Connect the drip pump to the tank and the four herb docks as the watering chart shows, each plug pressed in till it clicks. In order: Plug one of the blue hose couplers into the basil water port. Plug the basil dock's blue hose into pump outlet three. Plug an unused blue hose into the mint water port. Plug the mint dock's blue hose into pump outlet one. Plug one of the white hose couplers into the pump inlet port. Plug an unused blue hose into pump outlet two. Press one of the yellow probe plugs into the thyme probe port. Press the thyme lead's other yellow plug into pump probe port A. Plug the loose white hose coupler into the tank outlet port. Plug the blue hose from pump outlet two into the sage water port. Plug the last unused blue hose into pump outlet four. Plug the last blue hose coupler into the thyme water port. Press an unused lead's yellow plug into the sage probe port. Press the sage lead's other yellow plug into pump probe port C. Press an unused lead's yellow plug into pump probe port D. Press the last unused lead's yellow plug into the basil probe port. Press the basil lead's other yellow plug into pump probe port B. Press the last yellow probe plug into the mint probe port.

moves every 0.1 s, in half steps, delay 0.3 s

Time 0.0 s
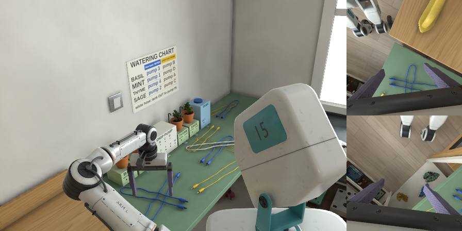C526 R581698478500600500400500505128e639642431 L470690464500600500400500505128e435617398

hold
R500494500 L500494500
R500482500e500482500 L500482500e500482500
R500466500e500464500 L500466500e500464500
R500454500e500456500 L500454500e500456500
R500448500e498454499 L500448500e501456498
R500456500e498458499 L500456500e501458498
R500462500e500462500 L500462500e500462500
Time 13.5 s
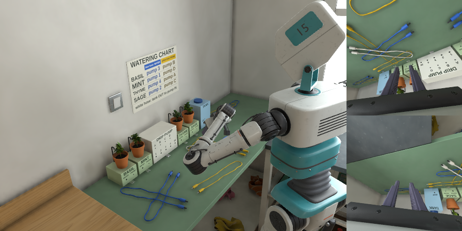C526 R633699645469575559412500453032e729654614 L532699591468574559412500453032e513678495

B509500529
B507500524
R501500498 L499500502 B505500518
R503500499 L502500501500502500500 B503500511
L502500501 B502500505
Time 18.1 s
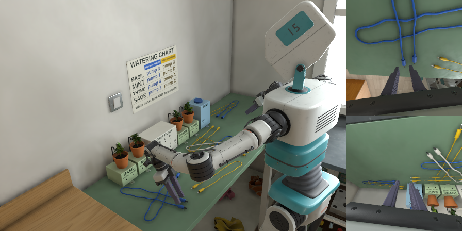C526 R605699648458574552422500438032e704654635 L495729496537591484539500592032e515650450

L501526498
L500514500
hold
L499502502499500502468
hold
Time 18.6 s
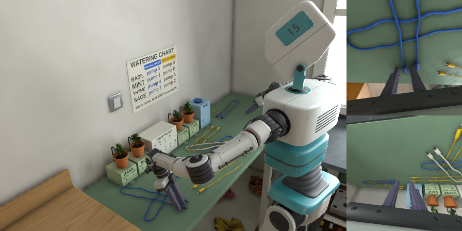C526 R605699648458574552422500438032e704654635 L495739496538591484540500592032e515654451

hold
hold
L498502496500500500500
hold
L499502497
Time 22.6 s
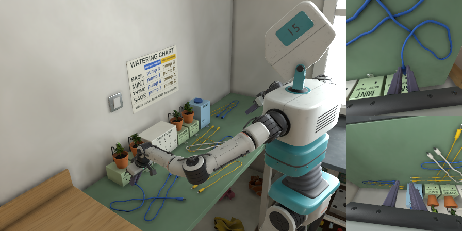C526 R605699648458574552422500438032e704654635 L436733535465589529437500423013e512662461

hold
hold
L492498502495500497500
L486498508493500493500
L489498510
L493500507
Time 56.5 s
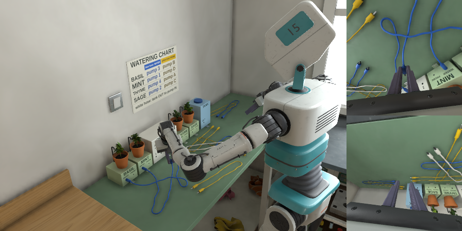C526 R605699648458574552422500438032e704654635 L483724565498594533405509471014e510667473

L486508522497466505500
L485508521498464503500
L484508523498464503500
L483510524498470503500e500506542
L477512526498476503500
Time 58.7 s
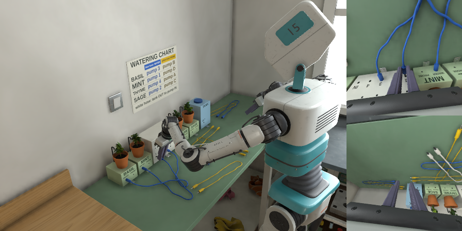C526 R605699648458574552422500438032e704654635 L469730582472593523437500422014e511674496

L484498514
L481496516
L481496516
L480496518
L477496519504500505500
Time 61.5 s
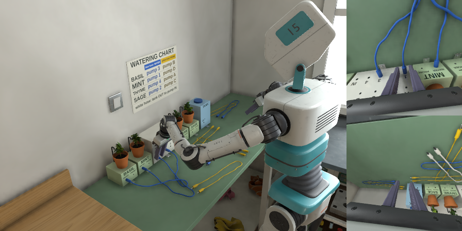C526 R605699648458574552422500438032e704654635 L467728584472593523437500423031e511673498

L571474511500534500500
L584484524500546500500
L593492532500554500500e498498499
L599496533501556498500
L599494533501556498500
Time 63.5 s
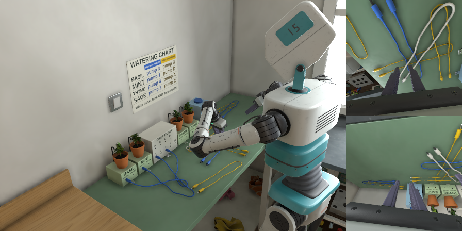C526 R605699648458574552422500438032e704654635 L565724613533592521446501584031e524677528

L569512521503540499500
L549508516503528499500
L529504511500516500500
L514502504500508500500
hold
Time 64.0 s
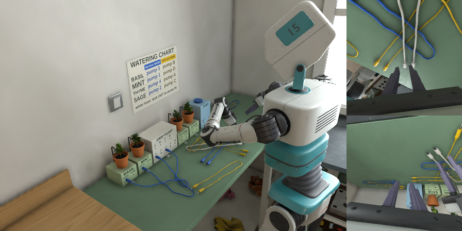C526 R605699648458574552422500438032e704654635 L584727620540591507483500599031e535675542

hold
hold
L499516502
L499532502502500501500
L500540500e501510494
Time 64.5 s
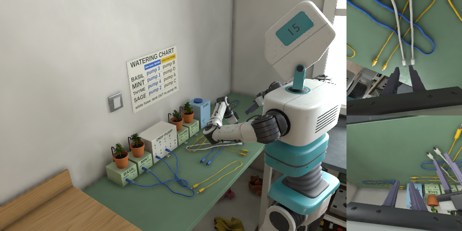C526 R605699648458574552422500438032e704654635 L587728620540591504488501599031e539674546

L498540499
L497532501
L500524500
L502512501
hold
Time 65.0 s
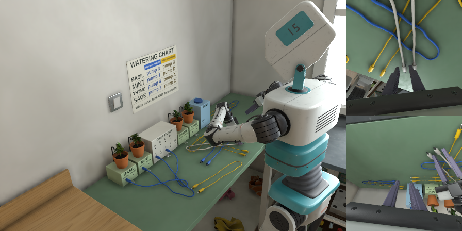C526 R605699648458574552422500438032e704654635 L587737621540592505488500599031e540677545

hold
L500500500500500500469
hold
hold
hold
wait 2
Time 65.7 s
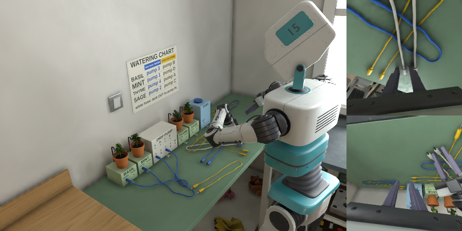C526 R605699648458574552422500438032e704654635 L587739621540592505488500599014e540677545

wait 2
L499492502
L497482501500498500500
L487470499500488500500
L472466497501476498500
L454468495499464497500
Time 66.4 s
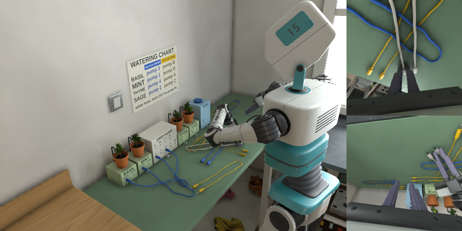C526 R605699648458574552422500438032e704654635 L587738621540592505488500599013e540677545

L439472493499450497500
L428478491501440498500
L422482489502436497500
L419484490502436497500
L418484492501434498500
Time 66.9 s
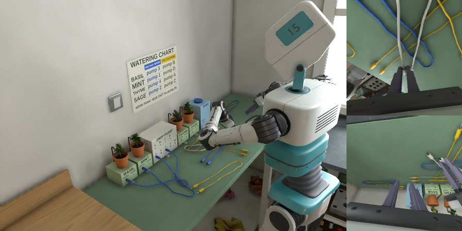C526 R605699648458574552422500438032e705654635 L575729619537591519455499589013e528678533

L419486490501434498500
L419488490501434498500
L417494489501434498500
L416498491502434501500
L417502489502434501500e491502476
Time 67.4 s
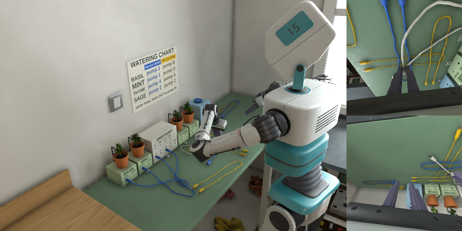C526 R605699648458574552422500438032e705654635 L552725616519590540410500545013e520680517

L417506489503434499500
L417510489503434499500
L416510491502432501500
L416508491501432503500
L419508490501436503500
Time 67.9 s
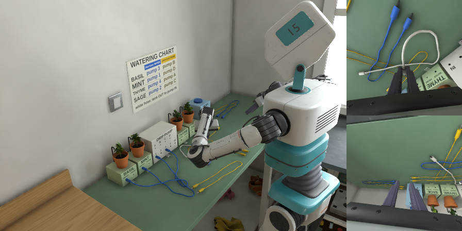C526 R605699648458574552422500438032e705654635 L529725613492589546402500482013e519682511

L423510495503444502500
L429514501503454502500
L443516509501470503500
L456514515499482502500
L473510514
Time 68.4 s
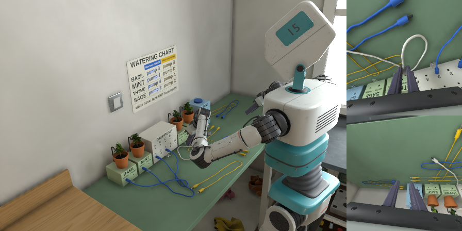C526 R605699648458574552422500438032e704654635 L506728611466588535429501430013e522684515

L486508510
L494504506502500501500
hold
hold
hold
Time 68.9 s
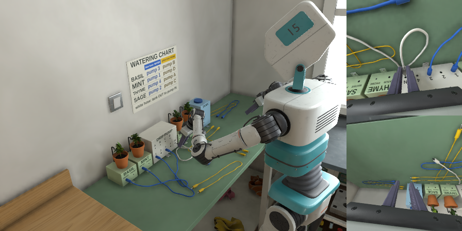C526 R605699648458574552422500438032e704654635 L497731614462587530438500422013e523683520

hold
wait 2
L494502506
L489502510501500503500
L492500509
L494500506
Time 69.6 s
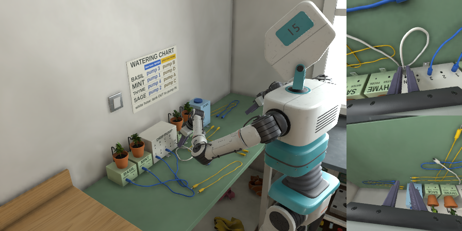C526 R605699648458574552422500438032e704654635 L497731614462587530438500422013e523683520

L491500506
L490500508
hold
L495500504
hold
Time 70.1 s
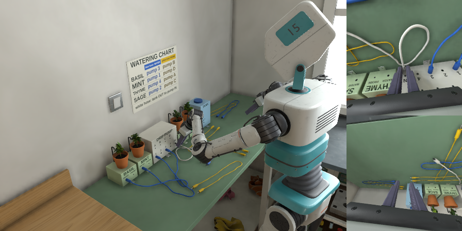C526 R605699648458574552422500438032e704654635 L495731616461587530438499422013e524682522

hold
L491500506
L485498512
L481498516
L476498520
L473498521
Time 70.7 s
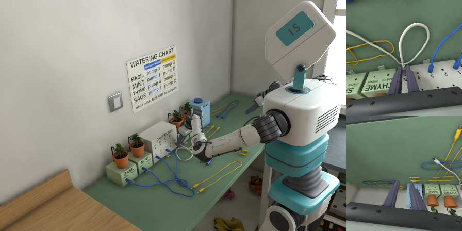C526 R605699648458574552422500438032e704654635 L494731617461587530438499422013e524682522

L472498523
hold
L481498516
L490500508e493498489
L499500502
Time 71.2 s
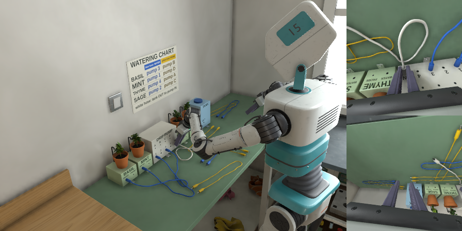C526 R605698648458574552422500438032e704654635 L492731618463588528438499422013e524680525

L500500500
hold
L500500500
hold
L500500500500500500518
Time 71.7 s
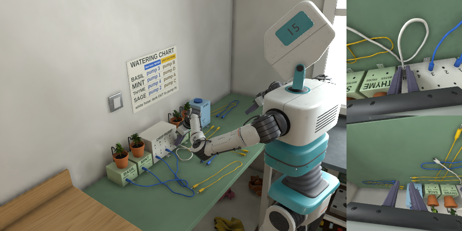C526 R605699648458574552422500438032e704654635 L492731618461587530438499422013e523680523

hold
hold
hold
hold
hold
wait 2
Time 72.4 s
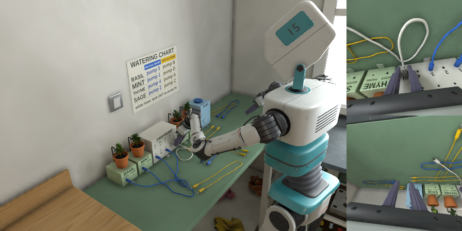C526 R605699648458574552422500438032e704654635 L492731618461587530438499422032e523680523

L505492496
L510482492
L516472486500494500500
L523466481500488500500
L530468474499476497500
L535476465499462497500
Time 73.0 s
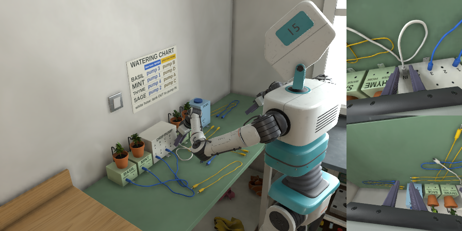C526 R605699648458574552422500438032e704654635 L494728617461587530438499421031e523680522

L540486461498450496500
L541494460498442496500
L541498460498438496500
L540502459498438496500
L541504460498440496500e511488528
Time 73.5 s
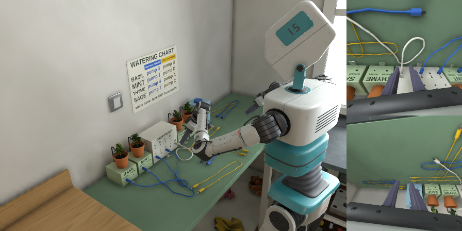C526 R605699648458574552422500438032e704654635 L503722608455588515468500405031e527682526

L542506462499440497500e471444520
L537510459500438496500e459424517
L536512457500436496500e470434514
L538514458500436496500e482454510
L539516460503438495500e489470507
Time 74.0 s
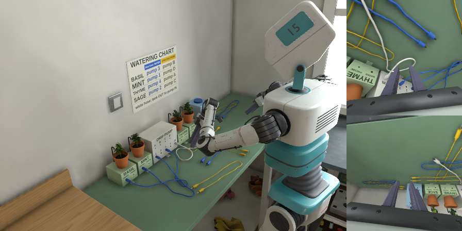C526 R605699648458574552422500438032e704654635 L514722598456589491521500402031e528678533

L536516464503444495500e491482499
L531512469502452497500e493492496
L523508479502464497500e495498497
L515506488501478498500e498500496
L509502494501490498500e498498499
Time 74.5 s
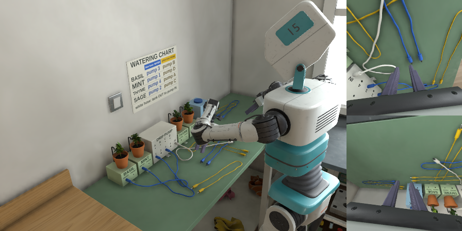C526 R605699648458574552422500438032e704654635 L525727586472591469575500433031e523667535

hold
L500500500
hold
L499502502
L499514502
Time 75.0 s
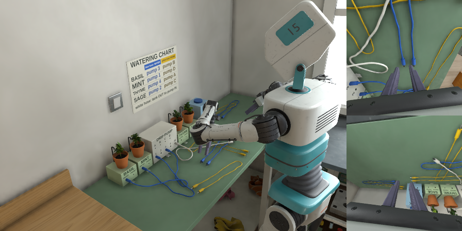C526 R605699648458574552422500438032e704654635 L528728584478592466584500445031e523667534

L499530502
L498540499
L500542500500498500500
L500534500
L500524500
L498514499
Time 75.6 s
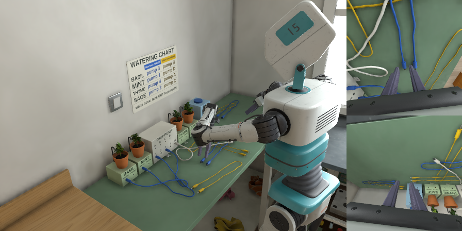C526 R605699648458574552422500438032e704654635 L528735584478591466584500445031e524670534

hold
hold
L499502502500500500469
hold
hold
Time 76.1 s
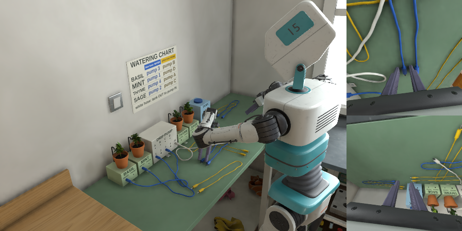C526 R605699648458574552422500438032e704654635 L528739584478591466584500446031e525671534

hold
hold
hold
hold
hold
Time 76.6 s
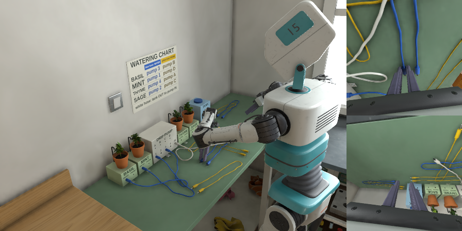C526 R605699648458574552422500438032e704654635 L527739584478591466584500446014e525671534

L501500498
L501492498500502500500
L498480499500504500500
L488470500500512500500
L477466500498524499500
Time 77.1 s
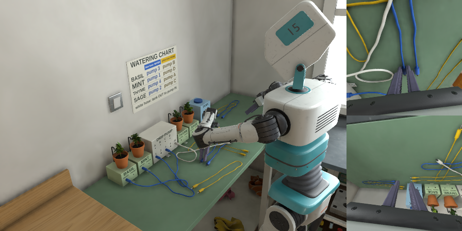C526 R605699648458574552422500438032e704654635 L528738584478591466584500445014e525671534

L461466502498540499500
L450470502500552500500e466468472
L441478501500560500500e460464461
L436482501500566500500
L436486501500568500500
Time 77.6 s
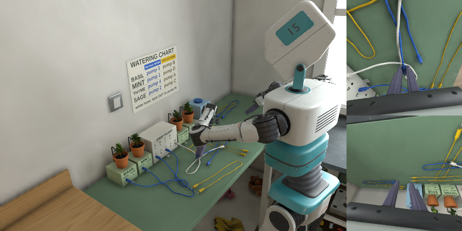C526 R605699648458574552422500438032e705654635 L519730584469591474563500423014e519665530

L436490501500570500500
L435494502498570499500
L435498502498568499500
L435502502501568498500
L435504502501568498500e481482427
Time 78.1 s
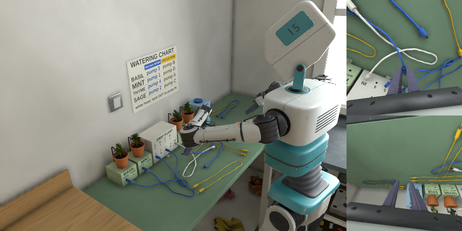C526 R605699648458574552422500438032e705654635 L501726584459591499502499400014e509658513

L436508505500560500500e488482448
L439510512502550501500
L450512516502536501500
L459514517500522500500
L473512516
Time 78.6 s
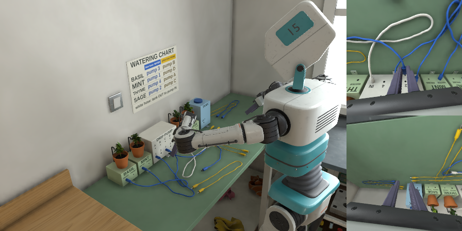C526 R605699648458574552422500438032e705654635 L484728586466592522446500416014e504654497

L485508512
L492504505
hold
hold
hold
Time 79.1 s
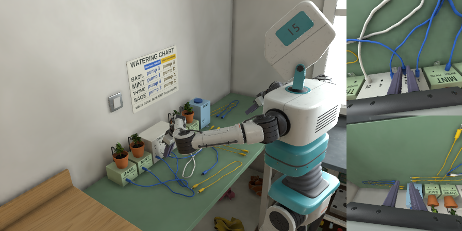C526 R605699648458574552422500438032e704654635 L477731589469592525438500421014e505655499

hold
L500500500500502500500
hold
hold
L498500503501500503500
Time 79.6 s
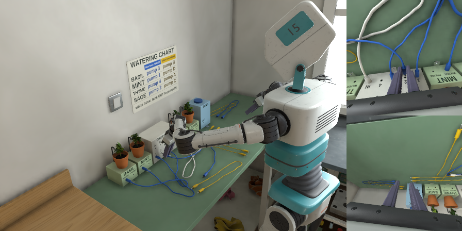C526 R605699648458574552422500438032e704654635 L477731589469592525438500422014e505655499

L495500509501502503500
L490500513
L485500512
L485498512
L484498514
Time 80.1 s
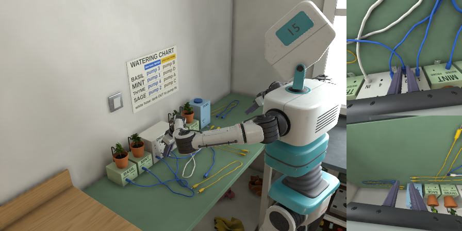C526 R605699648458574552422500438032e704654635 L476731590468591525437499422014e505655499

L481498516
L480498518
L478498520
L478498520
L482498515
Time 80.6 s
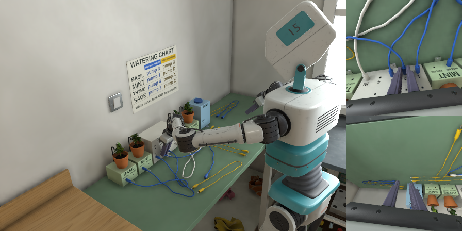C526 R605699648458574552422500438032e704654635 L473731593469592524437499422014e506656504

L484498514
L493498507
L503500499
L504498498
hold
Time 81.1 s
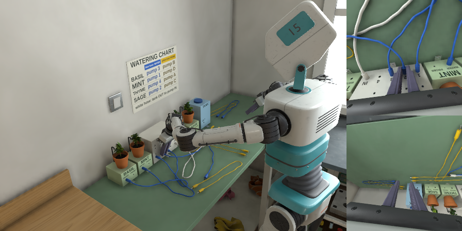C526 R605699648458574552422500438032e704654635 L472731593469592524437499422014e506656505

hold
L503498499500500500517
hold
hold
hold
hold
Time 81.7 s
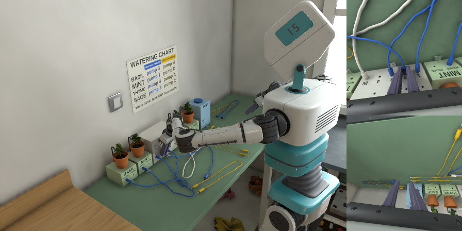C526 R605699648458574552422500438032e704654635 L472731593468591525437499422014e506656503

L500500500
hold
hold
L504492498
L509482494
L519470488e494480480
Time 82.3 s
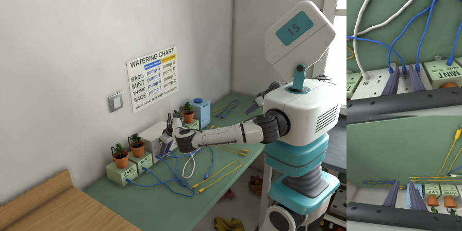C526 R605699648458574552422500438032e704654635 L473730593468591526437499422031e506656502

L529458483500504500500
L543450480502506501500
L558446479502508501500
L567446478502512501500
L575450478502514501500
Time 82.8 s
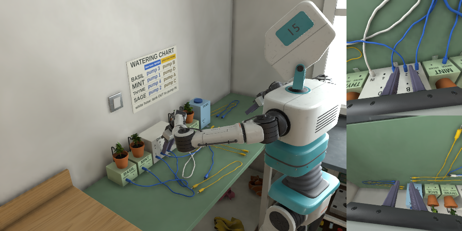C526 R605699648458574552422500438032e704654635 L478722590468591527436500424031e504652498

L579458478501514503500
L581464479502514504500
L575470481502514501500e499486483
L566478484502512501500e499488490
L547486489500508500500e499494494
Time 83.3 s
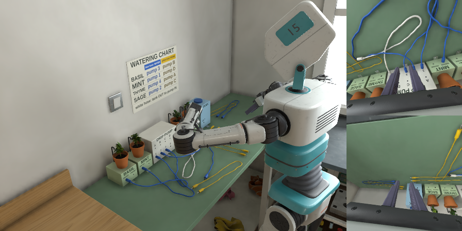C526 R605699648458574552422500438032e705654635 L501708583468589534426499433031e503647488

L530492493500506500500e499496497
L514496497
hold
hold
hold
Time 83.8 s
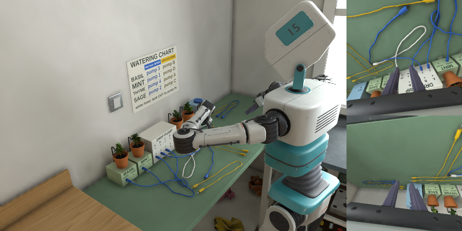C526 R605699648458574552422500438032e704654635 L512704580470588537421499438031e503645486

B500500501
B500500506
B500500517
B500500529
R498500499 L499500497 B500500541
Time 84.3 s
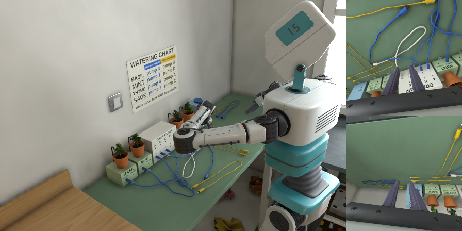C526 R604699648458574552422500437032e704654636 L512704579470588537422499438031e503645485

B500500551
R498500499 B500500559
B500500565
R498500499 B500500570
L499502497 B500500573
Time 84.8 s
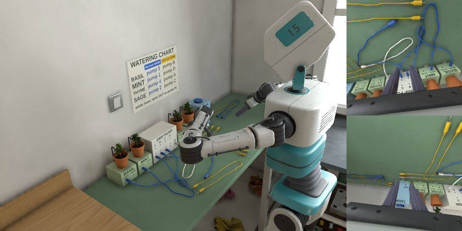C526 R582699641450574544434500425032e682654646 L503704557464588531433499425031e511645463

B500500575
B500500574
B500500571
B500500565
B500500558
